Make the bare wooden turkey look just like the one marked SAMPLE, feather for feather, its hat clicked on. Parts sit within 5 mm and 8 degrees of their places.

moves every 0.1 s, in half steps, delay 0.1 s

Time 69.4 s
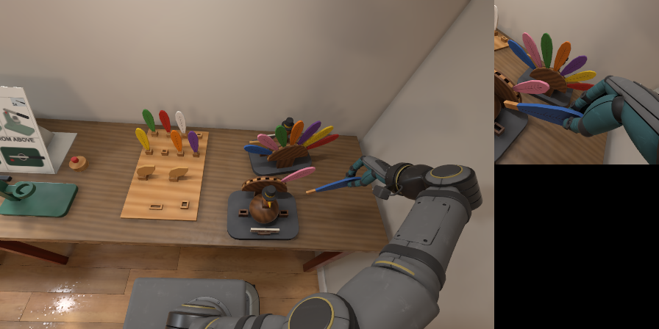C558 R574625320474596502502498600002t512531605i517545606m504546606e530579242

R502584572504508502500
R498578567
R489568554503504500500
R479556539
R469542522
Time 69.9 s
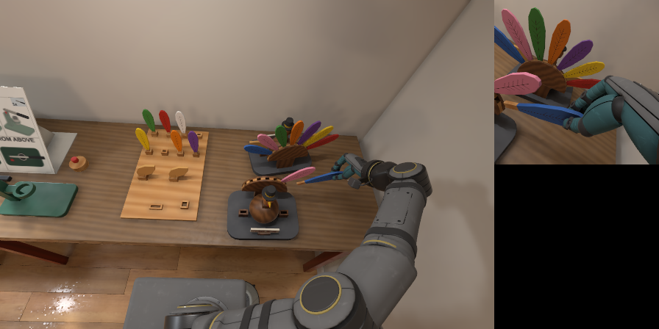C558 R574640333472596505505497600002t512531605i517545606m504546606e535585247

R468530510
R476516504
hold
R496502501
hold
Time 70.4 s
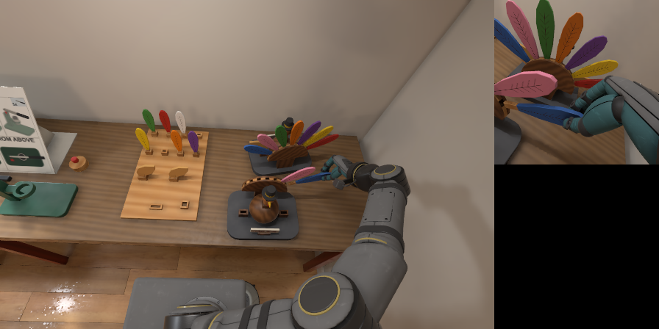C558 R569645335473596505506496600002t512531605i517545606m504546606e534584247

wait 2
R496502501
R491502501
R491504501
R491502501
R491504501
R491504501
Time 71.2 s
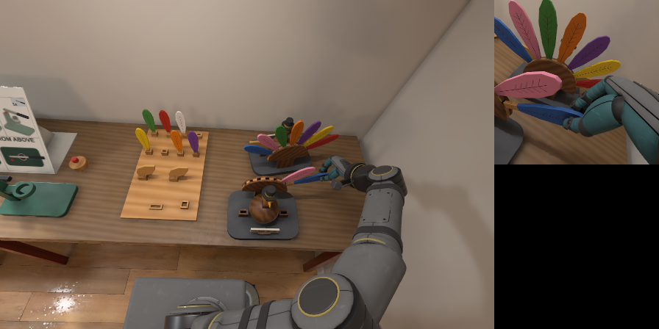C558 R568646335473596505506496600002t512531605i517545606m504546606e534584247

R491504501
hold
R498500501
hold
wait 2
R491504501500502500500
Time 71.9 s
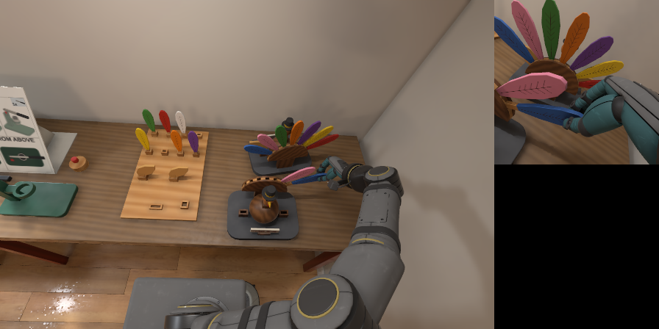C558 R566647335473596505506496600002t512531605i517545606m504546606e534583247

R483510500
R476514500
R474514498
R483510500
R490504500
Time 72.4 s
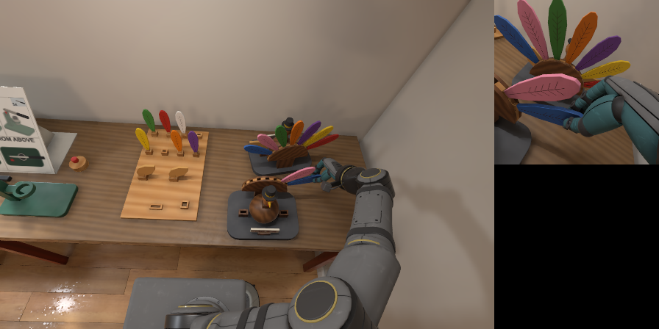C558 R562649334473596505507496600002t512531605i517545606m504546606e532582245

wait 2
R498500501
hold
Rt500501500i500501500m499500500
Rt499500500i500499500m500499500
Rt500499500i500501500m500501500
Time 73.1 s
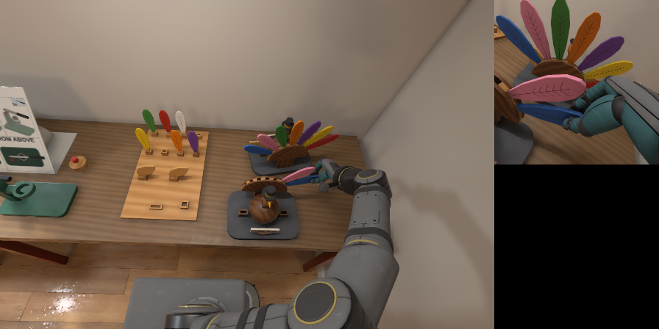C558 R562649334473596505507496600004t511530605i518546606m504546606e532582245

Rt500499500i500501500m501502500
Rt500498500i500502500m500503500
Rt500497500i500503500m500503500
Rt501493500i500509500m500508500
Ri500509499m500508499
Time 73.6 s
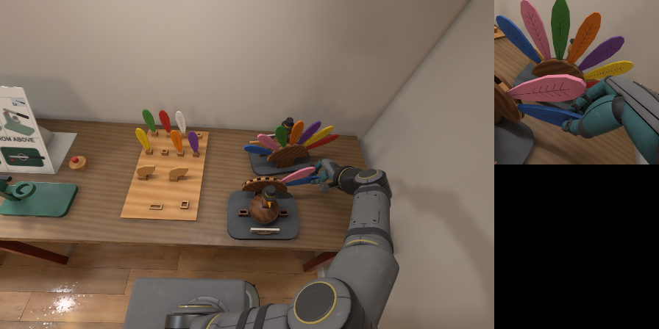C558 R562649334473596505507496600009t511527605i518548606m504549606e532582245

Rt501496499
Ri500504500
Rm499501500
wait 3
R506494501
R520476501
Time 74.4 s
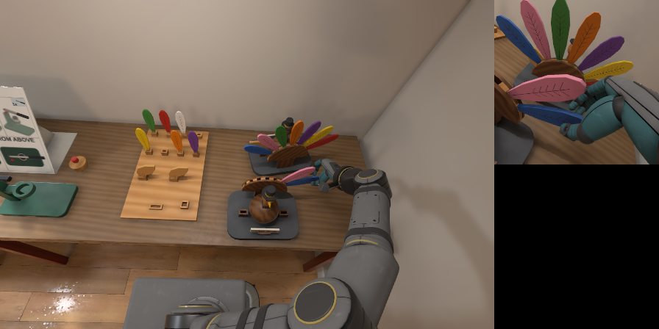C558 R562649334473596505507496600022t512522604i518557605m503557605e532582245

R534456500
R544434501
R538420498
R512406499
R471408501503500500500
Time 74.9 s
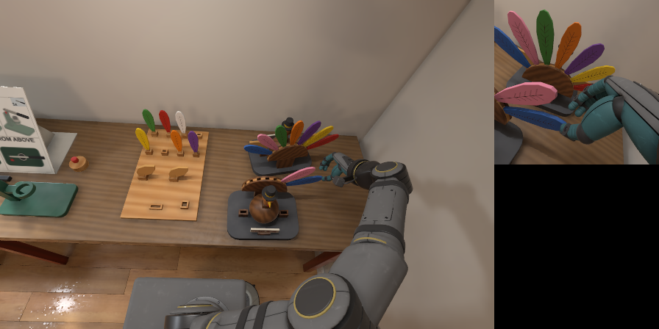C558 R568640334473596505507496600022t512522604i518557605m503557605e532582247

R425430504
R390460503504500502500e434444468
R373486503504500502500
R367500502504498502500
R366508503504498502500
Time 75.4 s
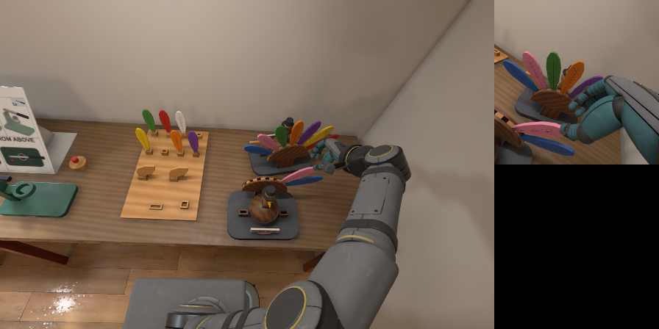C558 R554626335472596508507494600022t512522604i518557605m503557605e521572243

R366510503504498502500
R366510503505500504500
R374512505e388470510
R393518504502500506500e423482502
R413522505e479496483
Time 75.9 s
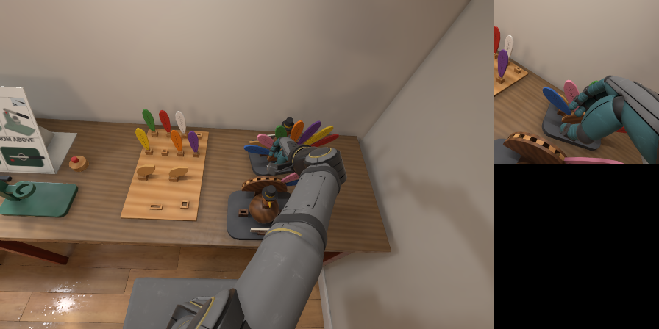C558 R525627336471595512507490599022t512522604i518557605m503557605e499563241

R423518505500498507500
R414516509501498509500
R395520514502498510500
R382530519500496514500e501500504
R378538521498496518500e484498526
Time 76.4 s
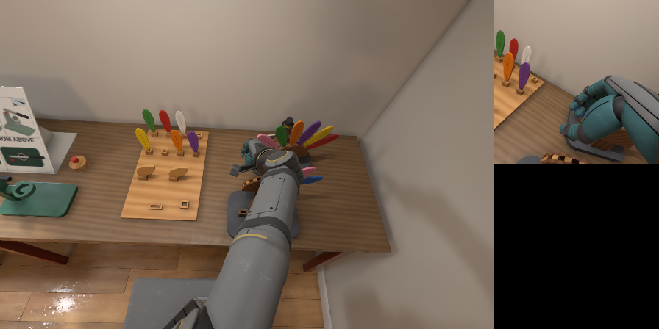C558 R506632337466593512507490599022t512522604i518557605m503557605e498563238

R381550525496496525500e439494560
R384556530495496528500e376502591
R391560537495496531500e339520612
R397564545497496534500
R404570545495498538500
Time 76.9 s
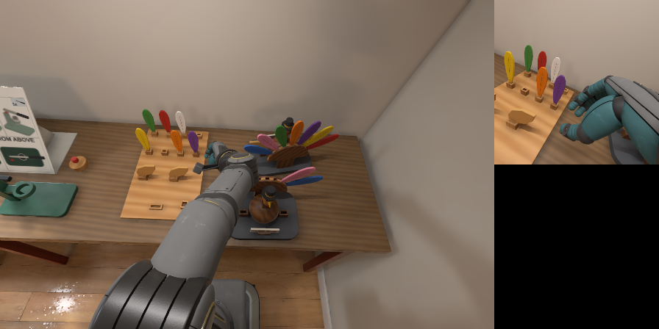C558 R480642343451587507505494600022t512522604i518557605m503557605e481563251

R414574541494498536500
R425572533493498532500
R437568525496498525500e446560569
R457552515e459546546
hold
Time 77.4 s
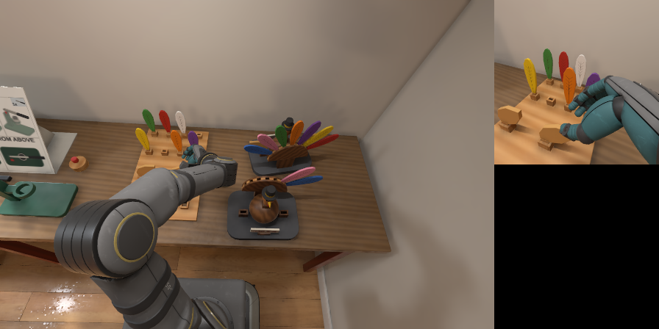C558 R461657351432573502503500600022t512522604i518557605m503557605e463575271

hold
hold
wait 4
R504498499
hold
hold
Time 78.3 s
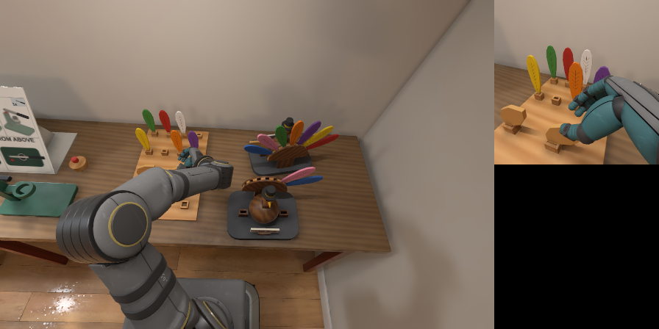C558 R458660351430571502503500600022t512522604i518557605m503557605e460578274

hold
R496516501500500503500t500498500i500501500m500501500e484516509
R490532500t500497500i500503500m500503500e471532518
R484548501e467540523
R484552501e473538524
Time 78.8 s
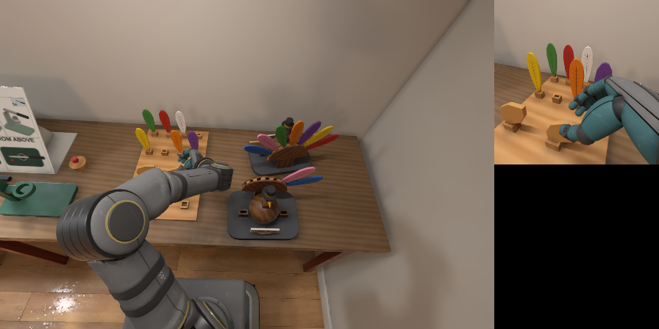C558 R457663351429571502503500600025t512521604i518559605m503558605e458580276

R486548500e476534522
R488540501e477530516
R493524500e484522509
hold
hold
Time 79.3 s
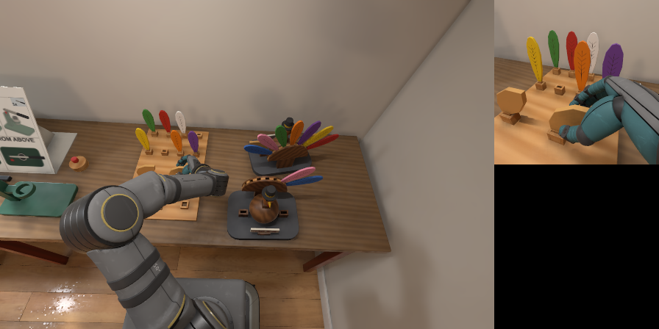C558 R454672351429570502503500600027t512520604i518560605m503560605e453588280

hold
Rt501506501i500494500m500494500
Rt502511500i501492500m500491501
Ri501492500m500491501
Rt501507500i500492500m500491500
Ri499492500
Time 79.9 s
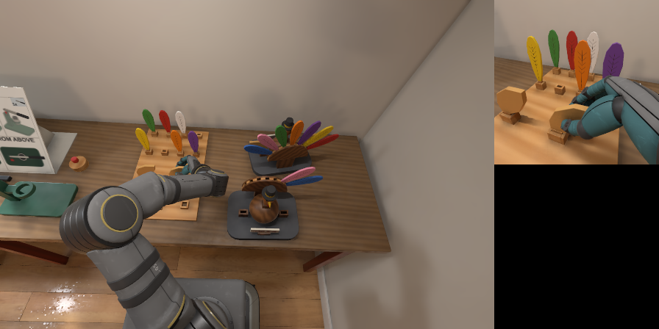C558 R454672351429570502503500600010t514529604i518552606m503551606e453588280

hold
Rm501497499
Rt499503500i500496499m501497498
Rt499505498i500495497m501496497
Rt499507498i500497498
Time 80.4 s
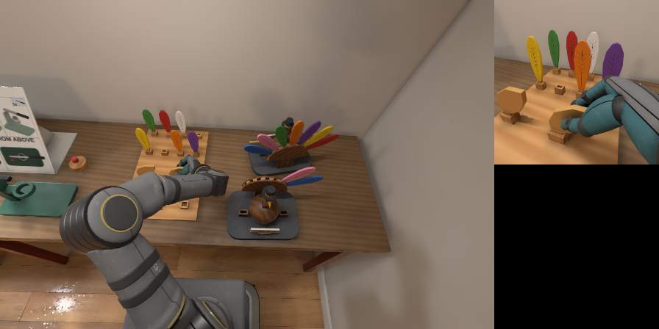C558 R455672351429570502503500600005t513529605i518546606m504546605e453588280

Rt499509497m500497498
Rt500510496i500497499m499498499
hold
hold
R503482500
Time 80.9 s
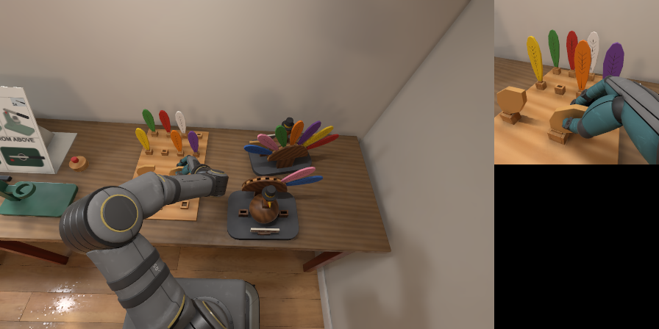C558 R454672351429570502503500600004t513530604i518547605m503547605e453588280

R502466499
R505448494496494498500
R510442483494486495500
R519448472487476492500
R524462461485466489500
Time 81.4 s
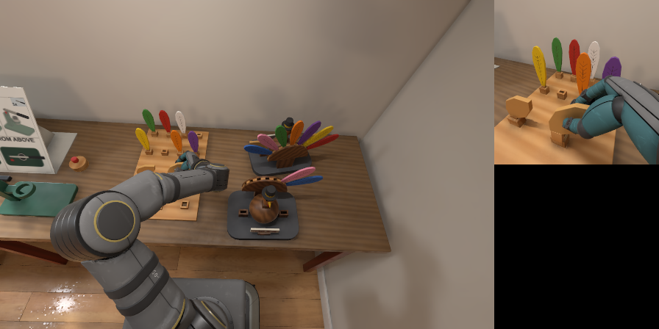C558 R455664350430572498499502600004t513531604i518547605m503547605e454584276

R528476456481460487500
R528482453481458487500
R528486453478456486500
R527486454478456486500
R527488454480456485500
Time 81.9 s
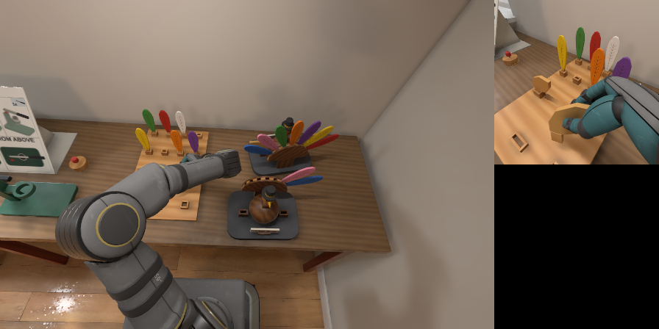C558 R461659339442576469471517594004t513531604i518547605m503547605e457581276

R525486456480456485500
R525488456480456485500
R525488456478458486500
R524488454478458486500
R524488454481458487500
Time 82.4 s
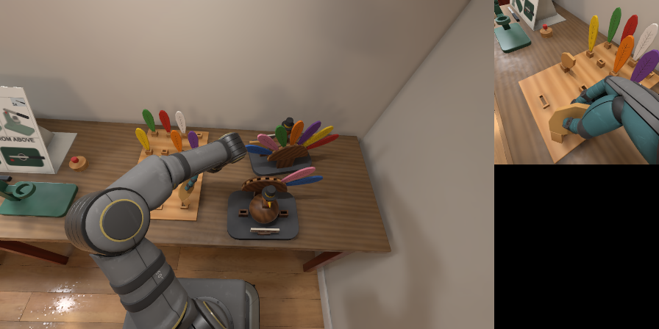C558 R467656329465574443447534578004t513531604i518547605m503547605e457583278

R523488452481456487500
R523488452481456487500
R524488454478456486500
R523488457479456488500
R525490458480456489500
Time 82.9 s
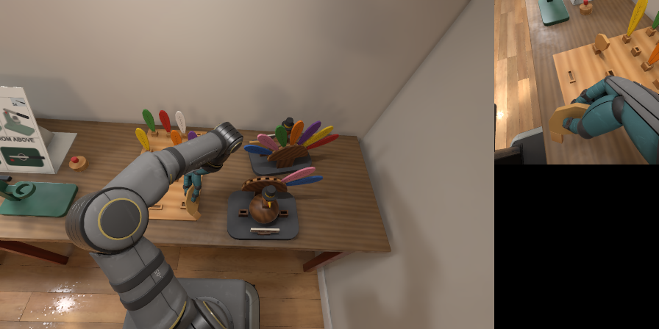C558 R473654317496566425429551549004t513531604i518547605m503547605e456585279

R525492463483456493500
R526494467482454495500
R525494473483454497500
R523494481484454501500
R522496487486454505500
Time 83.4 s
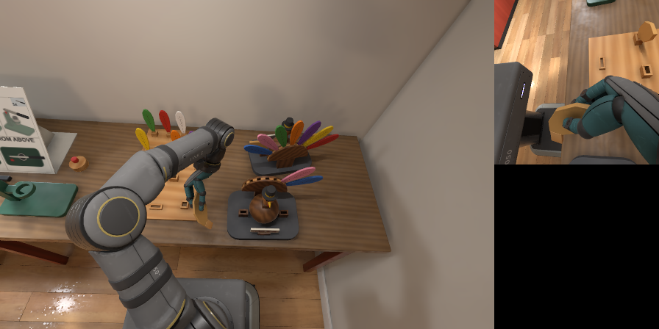C558 R478652310521557421421558520004t513531604i518547605m503547605e455586280

R523498494486454508500
R523500498487454509500
R522502504486454512500
R522502507489454515500
R522502507487454516500
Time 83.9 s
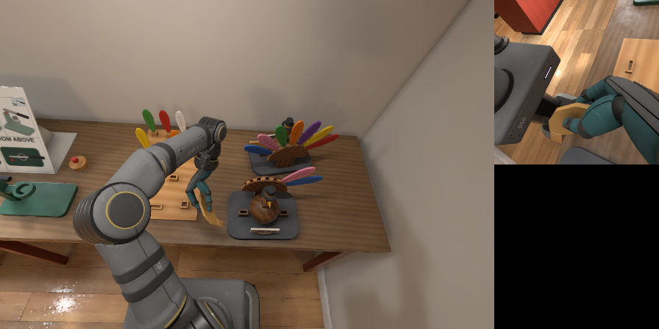C558 R483652309544552427416553487004t513531604i518547605m503547605e455589283

R520500508487456516500
R520500508489456515500
R520502508489456515500
R521502505489454515500
R519502506488454514500
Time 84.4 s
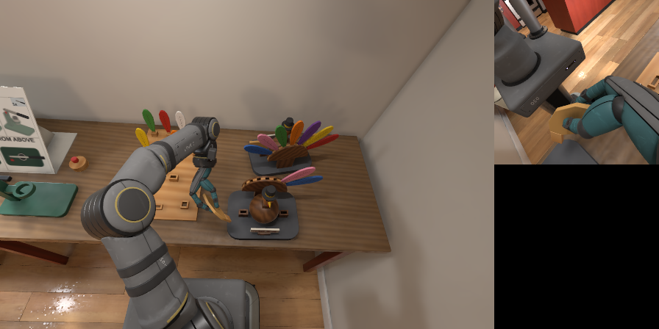C558 R488652311560552439420540455004t513531604i518547605m503547605e456592285

R519500506489454515500
R519500506487456516500
R522500507487456516500e485508496
R522500507487456516500
R522500507489456515500
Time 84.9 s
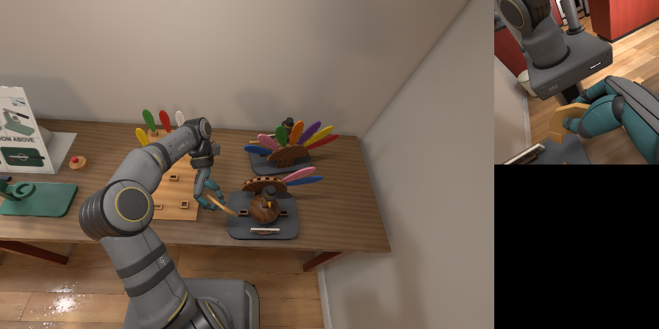C558 R493653313571555457436527428004t513531604i518547605m503547605e455593285

R521500505489454515500
R522500507488454514500
R522500507489454515500
R523500508489456515500
R523500506487456516500
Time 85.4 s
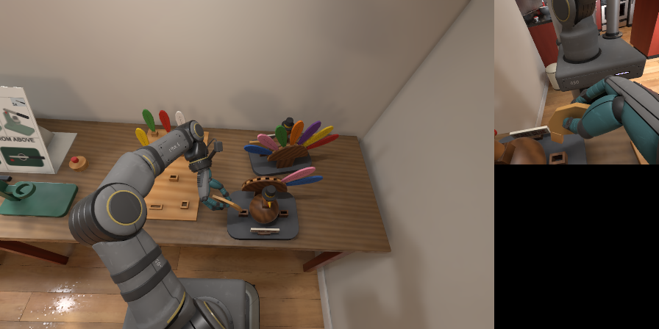C558 R497653315576561476461514409004t513531604i518547605m503547605e452592283

R525500507486456515500
R525504507489456515500
R525512507489458515500
R523522508490462514500
R518532505493472507500
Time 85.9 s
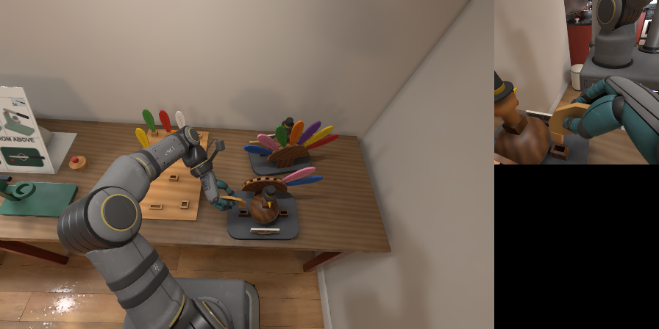C558 R502655317573568494490502400004t513531604i518547605m503547605e452588280

R509536503
R503528500
hold
R503506500501500502500
hold
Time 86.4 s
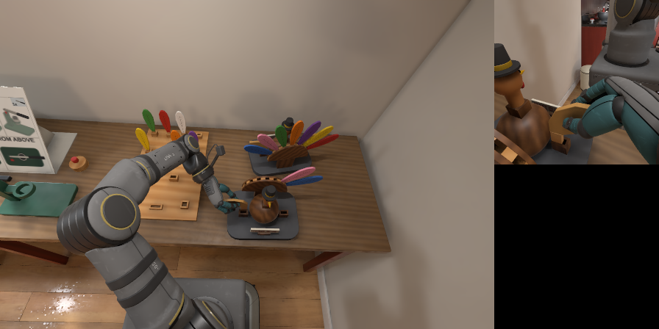C558 R503660318572570500500500400004t513531604i518547605m503547605e451589280

hold
hold
R503502500495504503500
R503504500491508504500
R504508502487510506500
R504508502487510506500
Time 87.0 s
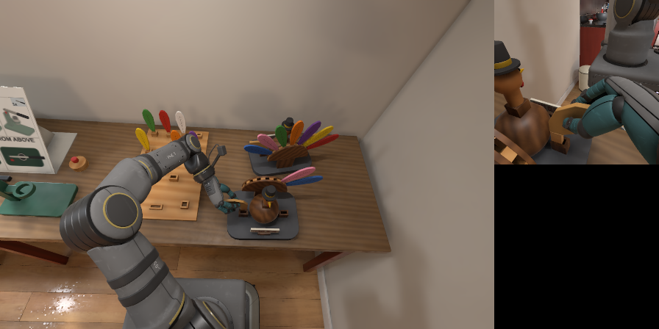C558 R504661318570571497498498400004t513531604i518547605m503547605e452590281

hold
R503502500495504503500
hold
hold
hold
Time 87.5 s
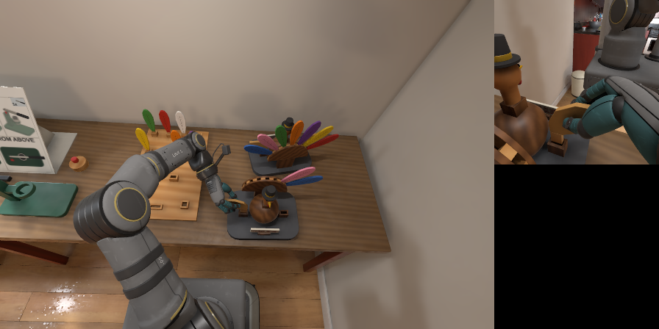C558 R504662318568573489493492401004t513531604i518547605m503547605e453592284

R502502499
R502504499
R502506499
hold
R501506502
R501508502
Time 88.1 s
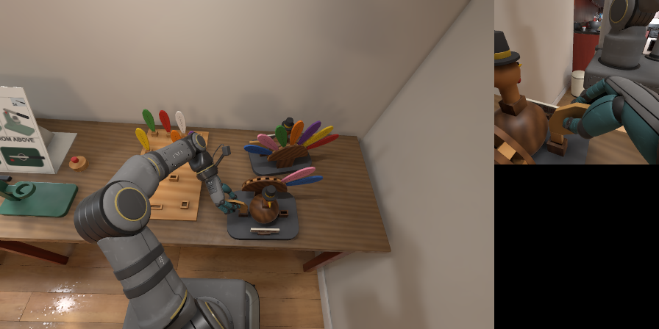C558 R504663318568573490493492401004t513531604i518547605m503547605e453593284

R501508502
hold
R502502499
hold
hold
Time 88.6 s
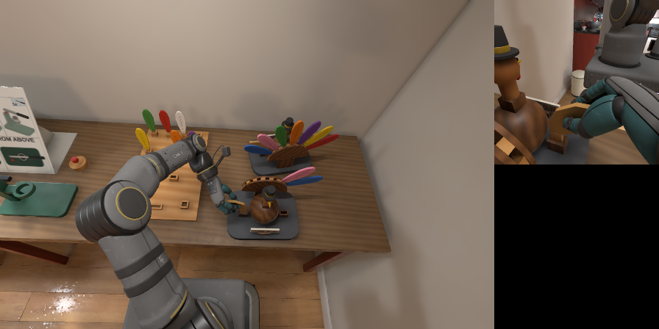C558 R504664318568573490493492401004t513531604i518547605m503547605e453594285

hold
R502508499
R502520499
R503528500
R501528502500498500500
R501518502
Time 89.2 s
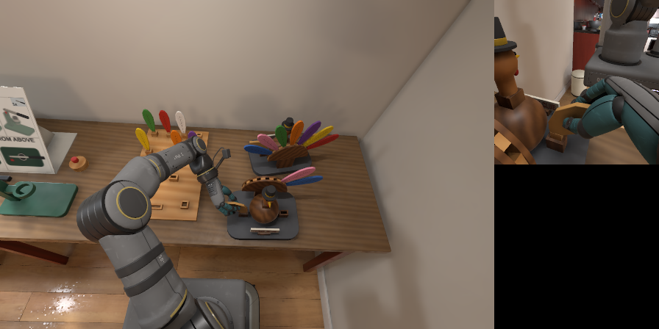C558 R504667318568573489493492401004t513531604i518547605m503547605e453595286

hold
hold
hold
R502500499t499500501i500499500m500500501
Rt499500500m500500501
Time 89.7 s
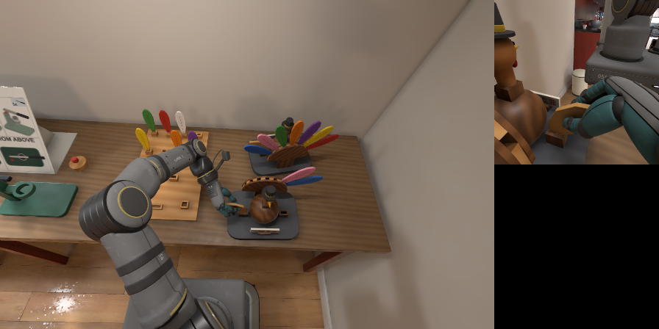C558 R504669318568573490494492401004t513531604i518547605m503547605e453596286

Rt500500499i500501500m500500499
Rt500500499m500501499
Rt500499499i500502499m500502499
Rt500498500i500503500m500503500
Rt500494500i500507500m500507500
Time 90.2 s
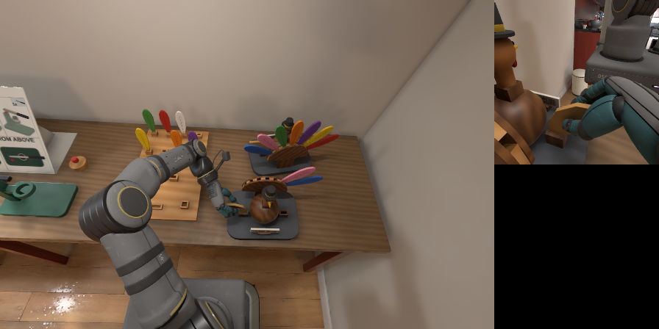C558 R504669318568573490494492400008t512529604i518549605m503549605e452596286

Rt500493500i500508500m500508500
Rt500495501
Rt500497501
hold
hold
R494476502
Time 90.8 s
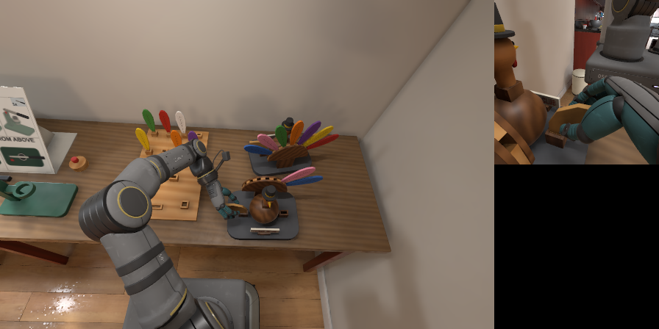C558 R504669318568573490494492400023t512521605i518557605m503557605e452596286

R484452501500502500500
R466434500503506500500
R449430494507510503500
R424440482512520506500e501456463
R406454473517530510500e501456460
